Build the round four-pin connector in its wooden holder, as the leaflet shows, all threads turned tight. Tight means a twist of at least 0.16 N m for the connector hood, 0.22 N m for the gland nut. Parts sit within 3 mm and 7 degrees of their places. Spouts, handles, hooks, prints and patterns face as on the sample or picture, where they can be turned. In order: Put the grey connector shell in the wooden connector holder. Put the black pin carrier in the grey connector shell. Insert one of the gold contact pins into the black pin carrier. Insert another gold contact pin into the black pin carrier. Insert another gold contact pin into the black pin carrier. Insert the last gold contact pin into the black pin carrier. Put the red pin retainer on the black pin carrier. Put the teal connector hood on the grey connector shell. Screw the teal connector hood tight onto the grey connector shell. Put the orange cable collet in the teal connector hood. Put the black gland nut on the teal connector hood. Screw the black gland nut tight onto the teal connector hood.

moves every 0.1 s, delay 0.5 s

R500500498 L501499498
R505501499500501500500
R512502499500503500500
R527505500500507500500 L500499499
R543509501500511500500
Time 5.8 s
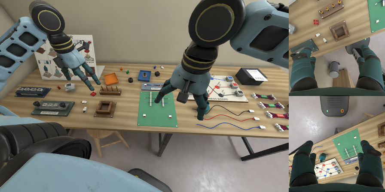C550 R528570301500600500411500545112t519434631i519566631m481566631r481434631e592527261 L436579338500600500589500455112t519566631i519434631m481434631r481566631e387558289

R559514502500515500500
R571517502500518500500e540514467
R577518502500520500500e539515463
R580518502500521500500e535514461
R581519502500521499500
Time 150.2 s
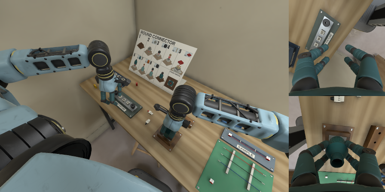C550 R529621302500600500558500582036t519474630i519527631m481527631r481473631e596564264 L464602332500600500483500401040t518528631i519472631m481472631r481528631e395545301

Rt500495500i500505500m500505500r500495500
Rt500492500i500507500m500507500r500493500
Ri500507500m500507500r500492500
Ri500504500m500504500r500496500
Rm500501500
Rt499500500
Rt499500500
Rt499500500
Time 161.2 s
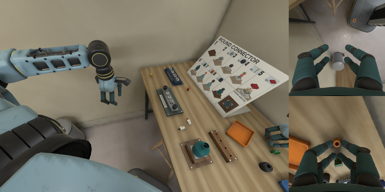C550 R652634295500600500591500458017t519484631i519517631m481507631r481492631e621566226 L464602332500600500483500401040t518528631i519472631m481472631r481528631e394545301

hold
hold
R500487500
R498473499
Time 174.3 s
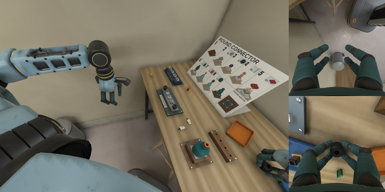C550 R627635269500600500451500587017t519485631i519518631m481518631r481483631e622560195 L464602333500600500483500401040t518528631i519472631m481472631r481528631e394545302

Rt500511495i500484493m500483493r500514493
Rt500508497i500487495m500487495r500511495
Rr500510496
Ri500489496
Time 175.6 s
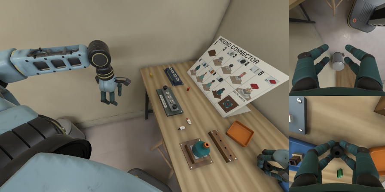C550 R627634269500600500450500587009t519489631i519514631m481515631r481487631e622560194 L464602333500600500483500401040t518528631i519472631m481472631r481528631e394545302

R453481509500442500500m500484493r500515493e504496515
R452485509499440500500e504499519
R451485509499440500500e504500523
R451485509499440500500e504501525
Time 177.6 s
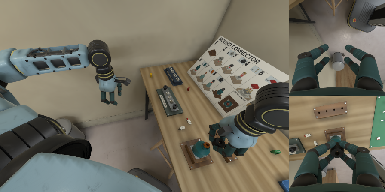C550 R562599282501600500520500402007t519490630i519513630m481515631r481487630e620556234 L464602332500600500483500401040t518528631i519472631m481472631r481528631e395545301

R500500499
hold
hold
hold
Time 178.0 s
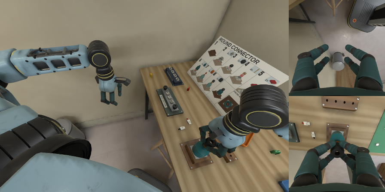C550 R559603282500600500533500406007t519490630i519513630m481515631r481487630e619558236 L464602332500600500483500401040t518528631i519472631m481472631r481528631e395545301

hold
R501500498
hold
hold
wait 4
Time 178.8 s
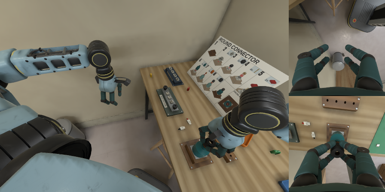C550 R559603282500600500533500406007t519490630i519513630m481515631r481487630e619558236 L464602332500600500483500401040t518528631i519472631m481472631r481528631e395545301

R500500499
R500501499499500500500
R500503499
R500505499
R500506499
R500507499
R501507499
R501507499
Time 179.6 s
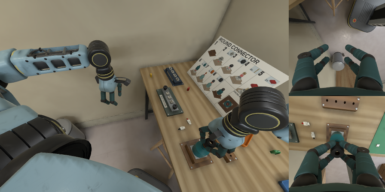C550 R559603282500600500533500406007t519490630i519513630m481515631r481487630e619558236 L464602332500600500483500401040t518528631i519472631m481472631r481528631e395545301

R501507499
R500507499
R500507499
R500507499
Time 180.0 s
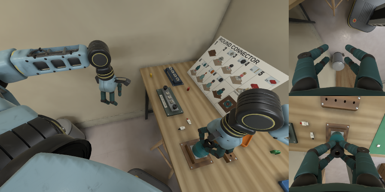C550 R559606282500600499533499406007t519490630i519513630m481515631r481487630e619559236 L464602332500600500483500401040t518528631i519472631m481472631r481528631e395545301

R500505499
hold
hold
R500502499501523501500
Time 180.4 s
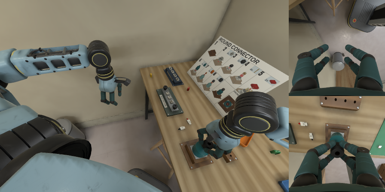C550 R559608282500600499533499406007t519490630i519513630m481515631r481487630e619560235 L464602332500600500483500401040t518528631i519472631m481472631r481528631e395545301

R500502499501546500500
R500502499500565500500e501500499
R500502499500571500500
R500502499500574500500
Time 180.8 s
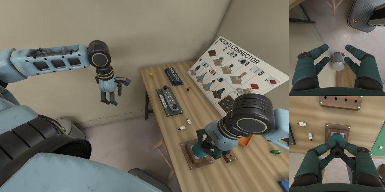C550 R559609282500600499533499406007t519490630i519513630m481514631r481487630e619561235 L464602332500600500483500401040t518528631i519472631m481472631r481528631e395545302

R499502499500574500500
R499502499500575500500
R499502499500575500500
R500502499500575500500
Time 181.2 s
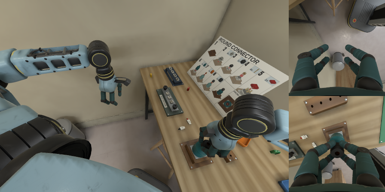C550 R560609283500600500476500403007t519490630i519513630m481515631r481487630e619561235 L464602333500600500483500401040t518528631i519472631m481472631r481528631e395545302

R500502500500575500500e500502500
R500502500500575500500
R500502500500575500500
R500502500500575500500
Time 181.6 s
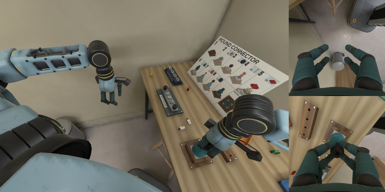C550 R559609282500600500413500452007t519490630i519513630m481514631r481487630e619562235 L464602333500600500483500401040t518528631i519472631m481472631r481528631e395545302

R500502500500574500500
R500502500500574500500
R500502500500575500500e500502500
R501502499500575500500
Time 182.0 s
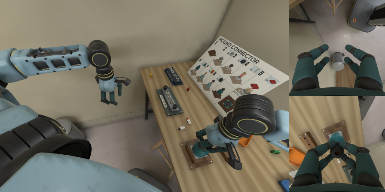C550 R560609283500600500405500532007t519490630i519513630m481514630r481487630e619563235 L465602333500600500483500401040t518528631i519472631m481472631r481528631e395545302

R501502499500575500500
R501502499500575500500
R501502500500575500500
R501502500500575500500e500503499
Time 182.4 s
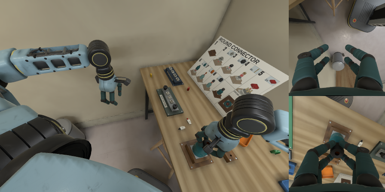C550 R559609283500600500459500591007t519490630i519513630m481514630r481487630e619564236 L465602333500600500483500401040t518528631i519472631m481472631r481528631e395545302

R501502500500575500500
R501502499500575500500
R501502499500575500500
R501502499500575500500
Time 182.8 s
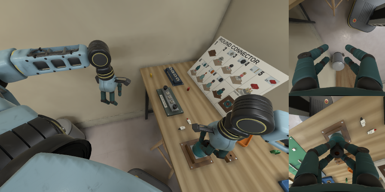C550 R559609282500600500539500592006t519490630i519513630m481514630r481487630e619565235 L465602333500600500483500401040t518528631i519472631m481472631r481528631e395545302

R500502499500571500500e499504500
R500502499500552500500
hold
hold
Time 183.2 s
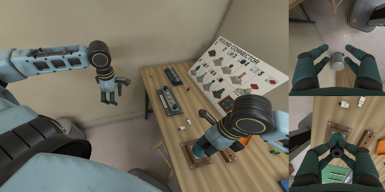C550 R559610283500600499594500533006t519490630i519513630m481514630r481487630e618566235 L465603333500600500483500401040t518528631i519472631m481472631r481528631e395545302

hold
hold
hold
R500500499
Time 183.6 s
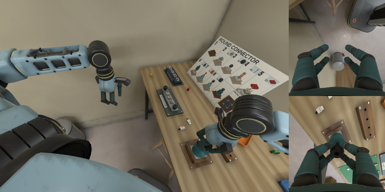C550 R559610283499600500596500471006t519490630i519513630m481514630r481487630e618567235 L464603333500600500483500401040t518528631i519472631m481472631r481528631e395545302

hold
hold
hold
R500500499
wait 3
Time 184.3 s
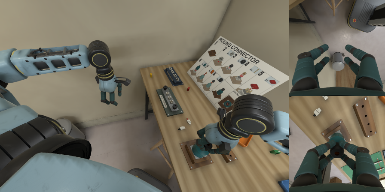C550 R559610282499600499595500468006t519490630i519513630m481514630r481487630e618567235 L464603333500600500483500401040t518528631i519472631m481472631r481528631e395545302

R500501499500499500500t499508496m500485494r500515494
R500502499500498500500t499503498i500492496m500491496r500509496
R500501499500496500500t499494500i500502499m500501499r500499499
R500500499501490500500t499489501i500508501m500507501r500493501
R500500499501470500500t499489501i500509501m500508501r500492501
R500500499501449500500t500491501i500509501m500508501r500492501
R500500499500433500500t500497500i500505500m500504500r500495500
R500500499500425500500i500501500m500501500r500499500
R500499499500423500500t500501500m500499500e502494500
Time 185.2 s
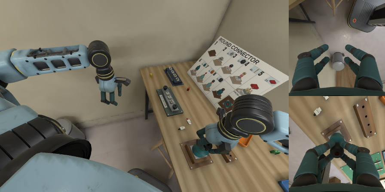C550 R559610282500600499596500472014t519485630i519515630m481516630r481484630e618567235 L464603333500600500483500401040t518528631i519472631m481472631r481528631e395545302

R501499499500422500500
R501499499500422500500
R500500499500421500500
R500500499500421501500
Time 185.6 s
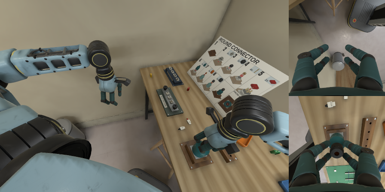C550 R559610282500600500594500535029t519478631i519523631m481523631r481477631e618567235 L464603332500600500483500401040t518528631i519472631m481472631r481528631e395545301

R500500499500421501500
R500500499500422501500e501494500
R500500499501422500500
R500500498501422500500
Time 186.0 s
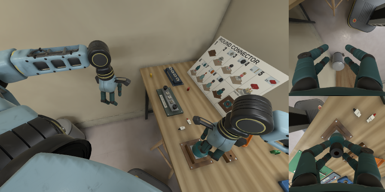C550 R559610282500600500533500594027t519478631i519522631m481522631r481478631e618565235 L464603332500600500483500401040t518528631i519472631m481472631r481528631e395545301

R500499498500421500500
R500499499500421500500
R500499499500421500500
R500500499500422500500
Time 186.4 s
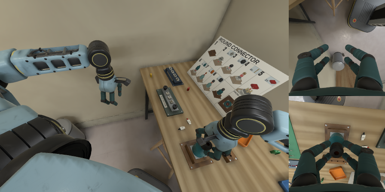C550 R559610283500600500448500586027t519478631i519522631m481522631r481478631e618564235 L464602332500600500483500401040t518528631i519472631m481472631r481528631e395545301

R500500499500422500500e501496500
R500500499500422500500
R500500499500422500500
R501500499501421500500
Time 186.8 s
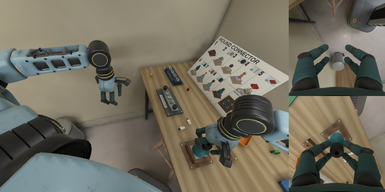C550 R559610282500600500401500514027t519478631i519522631m481522631r481478631e619563235 L464602332500600500483500401040t518528631i519472631m481472631r481528631e395545301

R501499499501421500500
R501499499501421500500
R500499499500422500500e501494501
R500500499500422500500
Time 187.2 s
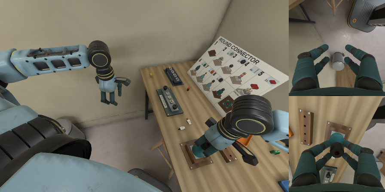C550 R559610282500600499425499433027t519478631i519522631m481522631r481478631e619563235 L464603332500600500483500401040t518528631i519472631m481472631r481528631e395545301

R500500499500426500500
R500500498500446500500
R500500498500469500500
hold
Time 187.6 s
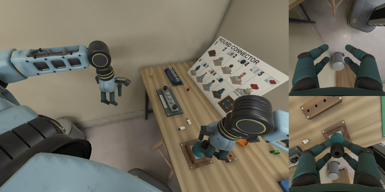C550 R559610282500600500504500400027t519478631i519522631m481522631r481478631e619562235 L464603332500600500483500401040t518528631i519472631m481472631r481528631e395545302

hold
hold
hold
R500499499t500505500i500496500m500495500r500505500
